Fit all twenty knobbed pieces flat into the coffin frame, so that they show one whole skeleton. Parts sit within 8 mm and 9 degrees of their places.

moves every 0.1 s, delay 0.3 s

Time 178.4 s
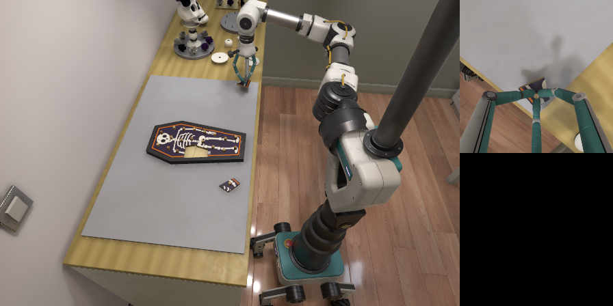C553 R513713513500600500492500600005t500491698i507505698m492505698e601653499

R465497427500526500500
R466499425500527500500
R465499424499527500500
R466499425499527500500t500521491i473483485m528483485
R466498425499526500500
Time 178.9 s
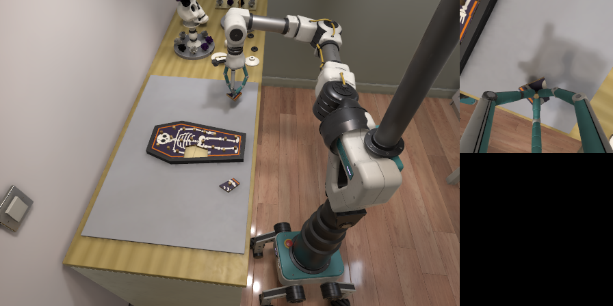C553 R500710487500600501524499597005t500491698i507505698m492505698e588652502

R466499425499526500500
R465499425500527501500
R466499425500527501500
R466498426500527501500t500522491i472482485m529482484e428494477
R468498430499525500500e434493474
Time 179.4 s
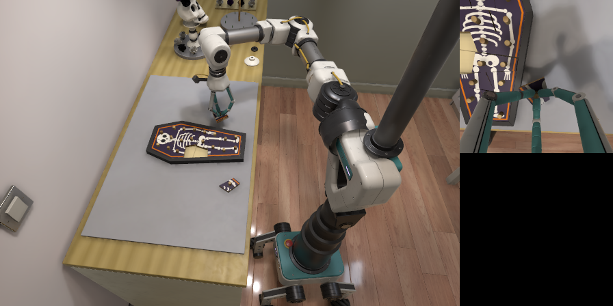C553 R483710452501600500562499578005t500491698i507505698m492505698e555648501

R471499436500523500500
R477504448499519501500
R484510461500514501500
R490512477499508501500
R496510489500504500500t500521491i473483486m528482485
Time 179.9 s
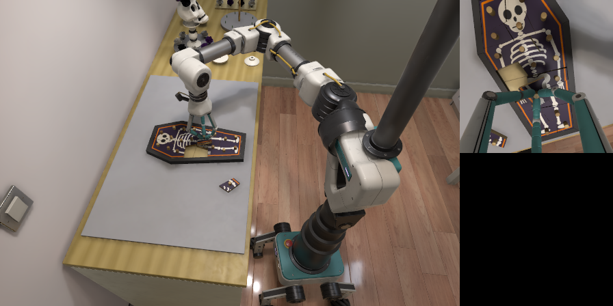C553 R469710423501600501586499551005t500491698i507505698m492505698e526645489

R499506496
hold
R501499499499500501500
hold
hold
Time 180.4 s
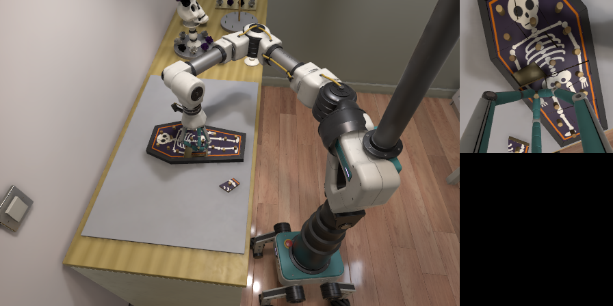C553 R466715417501600500590499545005t500491698i507505698m492505698e521647486

R501499500500502500500
R500500500501504500500
R500501500
R501502499
R501504499
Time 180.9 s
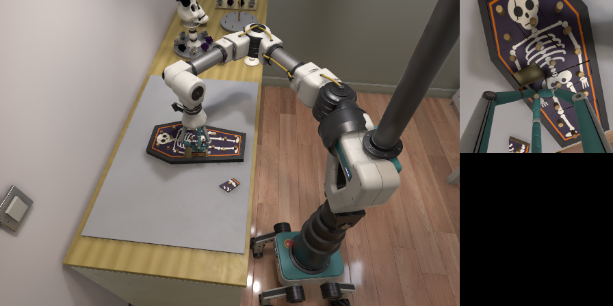C553 R466715417500600500590500543005t500491698i507505698m492505698e521647487

R502505499
R502506499i473482485
R503505499
R503504498
R504502498
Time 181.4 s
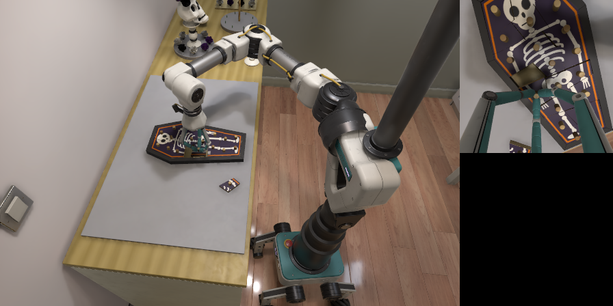C553 R466717417500600500591500541005t500491698i507505698m492505698e521647486

hold
hold
hold
hold
Rt500511496i485491494m515490493
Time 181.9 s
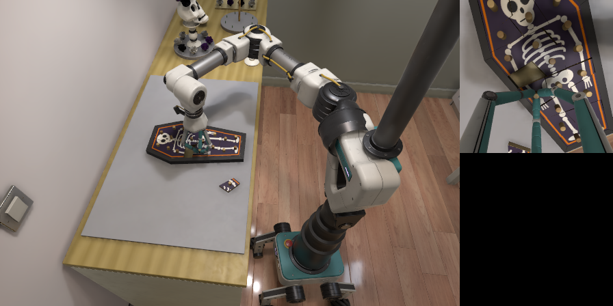C553 R467718417500600500591500541005t500491698i508504698m492505698e522648487

R501498499t500501500i500500501m500500501
R501497499t500499500i501500500m499500500
R501496499t500499500i501501500m499501500
R501493499t500498499i501501499m499501499
R502490498t500498499i502501499m498501499
R507486493t500494500i506503500m494503500
R513483485500499500500t500494502
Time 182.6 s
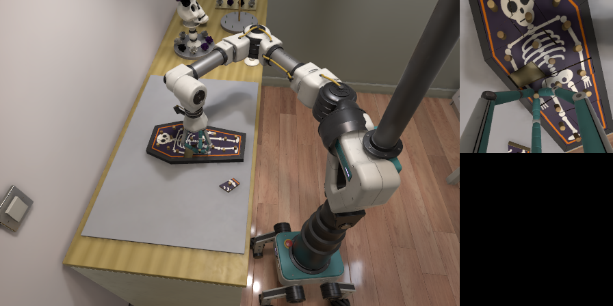C553 R467718417500600500591500541010t500489698i510505699m490506699e521648487

R523486472500498500500i504503501
R532491461500497500500m498501501e488494491
R543496449500496500500i501501501
R549498442500495500500
R550499441500495500500t500499500
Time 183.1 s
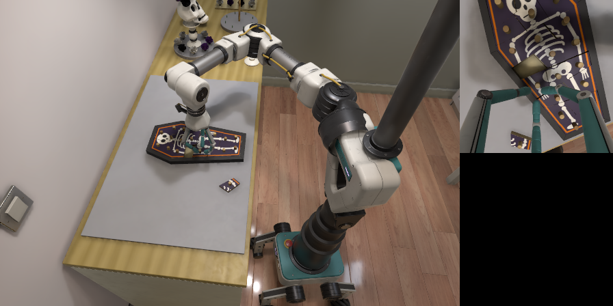C553 R470713413500600500591500542023t500482699i516509699m485509699e520646486

R546500445500496500500
R537505457500497499500
R528510469499497499500e483502482
R516513482
R508512491
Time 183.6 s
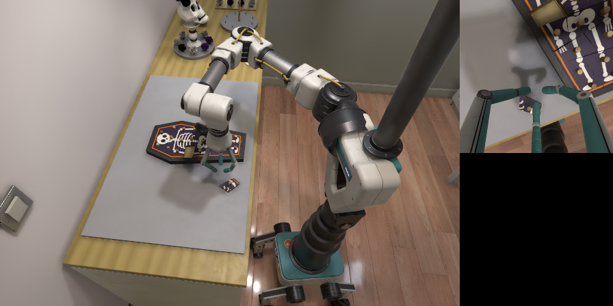C553 R489712390499600501588501548026t500481700i517510700m484510700e508644476

R503507497500500500500
R502503499
hold
hold
hold
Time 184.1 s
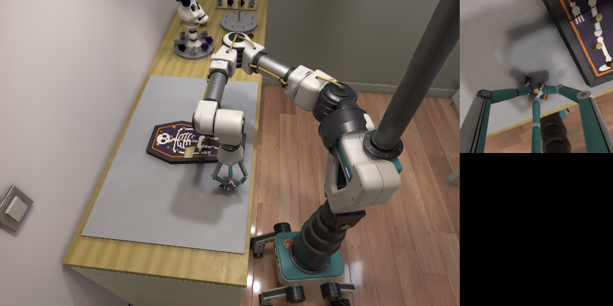C553 R496717382500600500586500550026t500480700i517510700m484510700e503645470

R500504499t500503500i497498500m503498500
R499508499t500505500i495497500m505497500
R499510499t500505500
R499509499t500505500i495497500m505497500
Rt500501500i499499500m501499500
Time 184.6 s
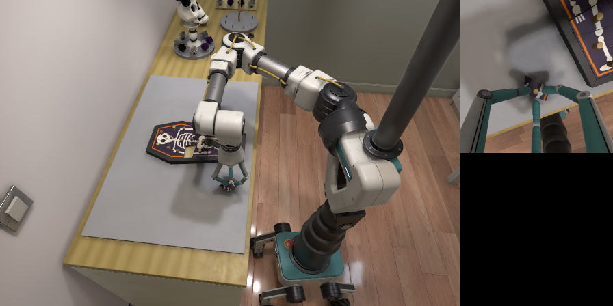C553 R496718382500600500587500550023t500482700i515509700m485509700e502646470

R501502499t500510497i488493495m512493495
Rt500502500i498499500m502499500
Rt500508497i490494496m510494496
Rt500516494i480488491m520488491
R501497499t500521491i473484486m526485486
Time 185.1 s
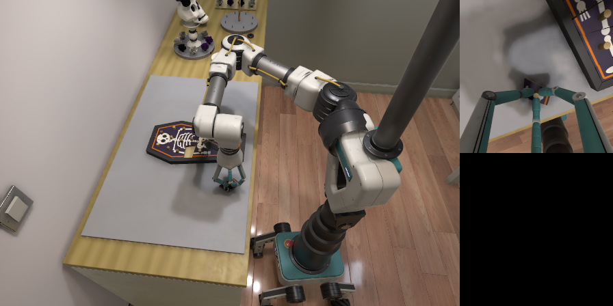C553 R496721382500600500587500550008t500489699i509505699m491505699e502647470

R501494499t500518493i476486488m524486488
R501489499500501500500t500516493i478487489m522487489
R499482501500504500500t500516494
R496475504500510500500
R489474511500521500500t500518493i475485488m524485488
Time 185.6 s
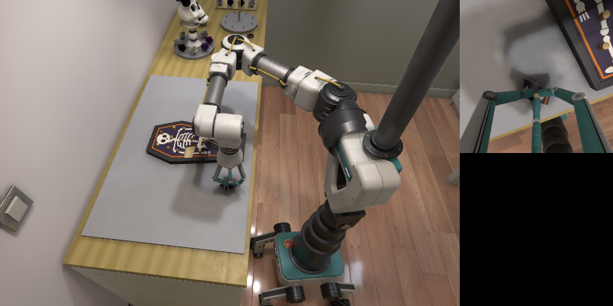C553 R496720382500600500587500550006t500490698i508505699m493505698e502647470

R482477517500532500500
R474485524500545500500e520493520
R469492529500554500500
R466496532500559500500
R465499532501561500500
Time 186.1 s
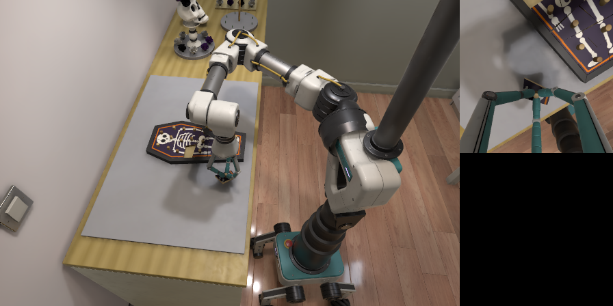C553 R490711387500600500598500518006t500490698i508505699m492505699e507643474

R465499533501562500500
R465499532501562500500e514500512
R465499533500562501500e514499511
R465498532500561501500e512500510
R466498532501560501500e509500507
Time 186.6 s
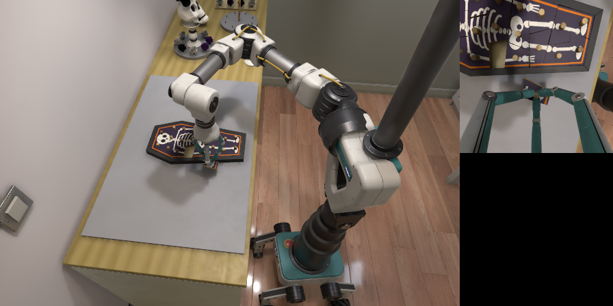C553 R476710400501600500581500441006t500490698i508505699m492505699e513643480

R469499530501556500500
R474504525501547500500
R480509518500537501500
R487512511500523501500
R494510505500513501500
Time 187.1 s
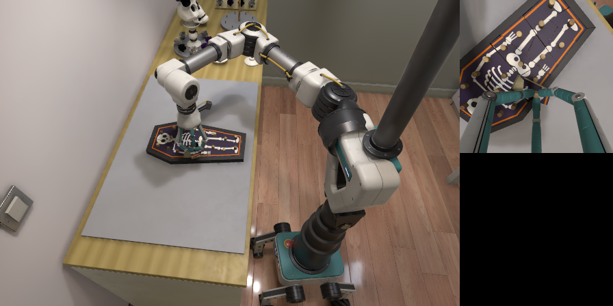C553 R461710414501600500506500400006t500490698i508505699m492505699e517643483

R499507501
hold
hold
hold
hold
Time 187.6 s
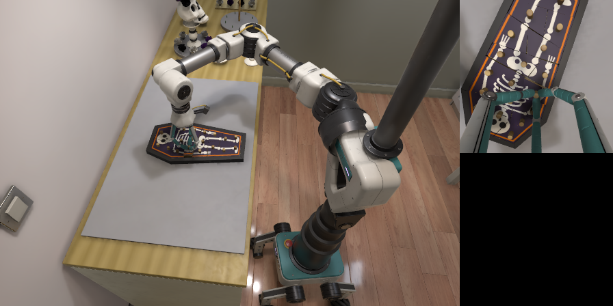C553 R457714418500600500477500403006t500490698i508505699m492505699e517645483

R501498499500501500500
R500499499500503500500
R500500499
R500502499
R501504499
R501505499t500517494
R501506499
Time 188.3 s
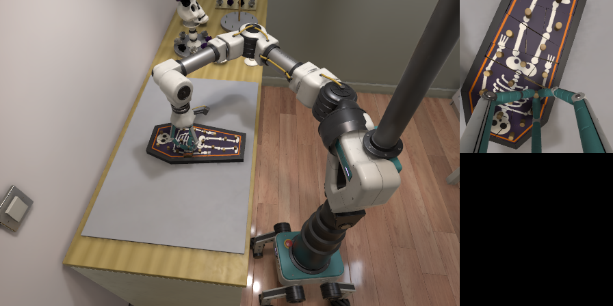C553 R456715418500600500475500403006t500490698i508505699m492505699e517645483

R501506499
R502504499
R502502498t500517494i477486488m523486489
hold
hold
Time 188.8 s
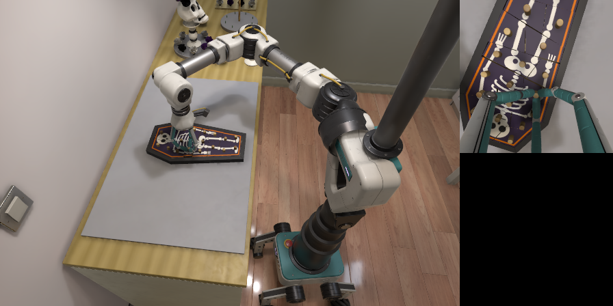C553 R456717418500600500475500403006t500490698i507505699m492504698e517646483

Rt500516494i478486489m522487489
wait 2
Rt500508497i489493495m511493495
R501498499t500501500i499500500m500500501
R501497499t500499500i501501500m499500500
R501496499t500499500i501501500m499501500
R501493499t500498499i501501499m499501499
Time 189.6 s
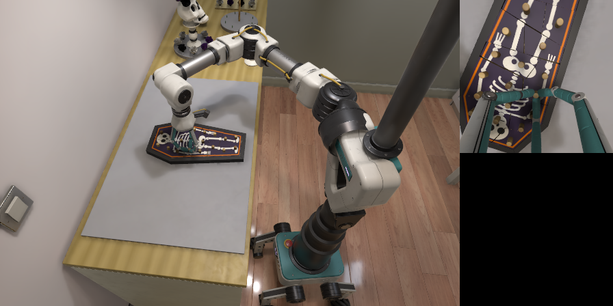C553 R457718418500600500475500403007t500489699i508505699m492504699e517646483

R502489499500499500500t500497500i502501500m498501500
R503479501501494500500t500493500i506503500m494504500
R505470503501488500500t500495501i506503501
R507457507500479500500
R510448509500471500500t500499501m498501501e511485507
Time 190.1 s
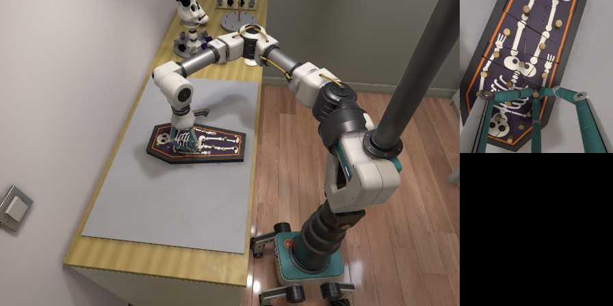C553 R457716418500600500476500403013t500486698i511506699m489506699e517646483

R513444512500464500500i501501500e512484507
R514446512500461500500e513484507
R512454510501466500500
R509463508500473500500
R506477504501483500500
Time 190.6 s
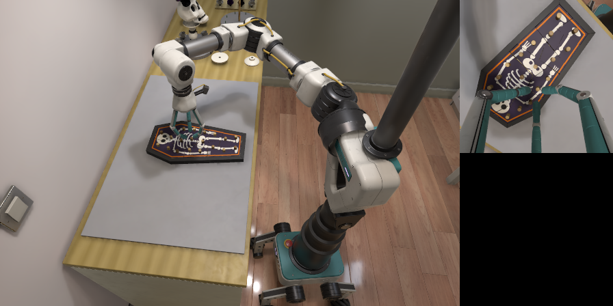C553 R460697422500600500513500401025t500481700i516509699m484510700e520640485

R503486502
hold
hold
R501499499500500500500
hold
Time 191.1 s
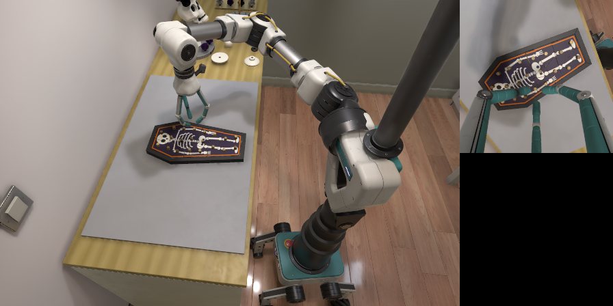C553 R463685425500600500543500410026t500481700i516510699m484510700e522636486

hold
hold
hold
hold
hold
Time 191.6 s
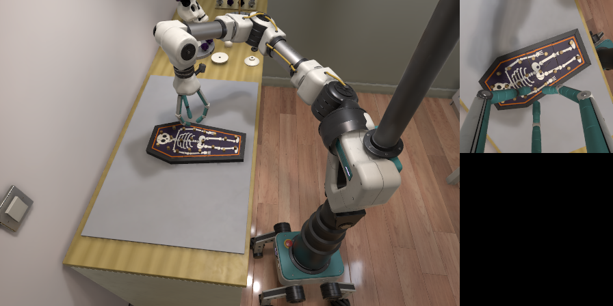C553 R463685425500600500543500410026t500481700i516510699m484510700e523636486

hold
hold
hold
hold
hold
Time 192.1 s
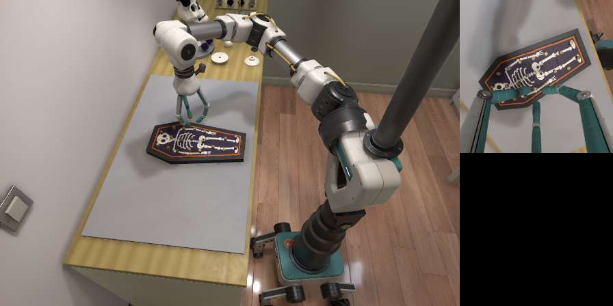C553 R463685425500600500543500410026t500481700i516510699m484510700e523636486

done
